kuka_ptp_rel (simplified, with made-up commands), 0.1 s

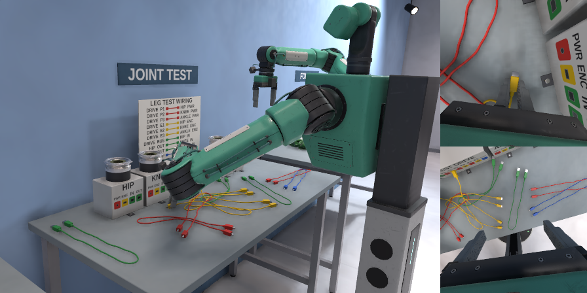R joints 118 33 -97 110 -66 90 -104, 491 -100 390, 0 0 -100, 0 -100 0, 110. L joints 44 46 -60 99 46 -97 117, 573 335 17, 8 27 -96, 95 -30 -1, 14. Torso joints 693. Camera -418 1121 537, 67 -71 -22, -72 -70 4

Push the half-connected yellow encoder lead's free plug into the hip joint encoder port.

L: PTP_REL {A1 0.26, A2 0.11, A3 0.22, A4 0.41, A5 0.28, A6 -0.55, A7 0.04}
L: GRIP(0.0)
